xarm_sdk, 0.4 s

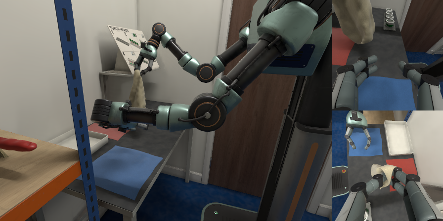R 617 -62 1081, 26 46 -85, 96 -16 21, 0, tips 0 -6 145, 12 3 147, -12 0 146. L 536 125 880, -14 -81 -56, -99 11 8, 44, tips 0 31 146, 12 -30 146, -12 -30 147. Base. Camera 237 770 1216, 26 -90 -34, -96 -28 3
right.set_servo_cartesian([616.5, -62.2, 1081.4, 166.2, -29.4, 87.3])
right.set_gripper_position(0)
right.move_thumb(0.0, -6.2, 144.7)
right.move_index(11.5, 2.6, 146.9)
right.move_middle(-11.5, -0.5, 146.2)
left.set_servo_cartesian([536.4, 124.6, 880.2, 171.6, -55.3, -89.6])
left.set_gripper_position(293)
left.move_thumb(0.0, 30.9, 145.6)
left.move_index(11.5, -29.6, 146.5)
left.move_middle(-11.5, -29.7, 146.8)
base.move(0.0, 0.0, 0.0)

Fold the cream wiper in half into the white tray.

right.set_servo_cartesian([616.4, -62.2, 1081.4, 166.2, -29.3, 87.3])
right.move_thumb(0.0, 21.5, 126.8)
right.move_index(11.5, -21.9, 131.7)
right.move_middle(-11.5, -23.1, 132.3)
left.set_servo_cartesian([536.5, 124.5, 880.1, 171.6, -55.3, -89.5])
left.set_gripper_position(295)
left.move_thumb(0.0, 31.0, 145.9)
left.move_index(11.5, -29.5, 146.8)
left.move_middle(-11.5, -29.5, 146.9)
base.move(0.2, 0.0, 0.0)
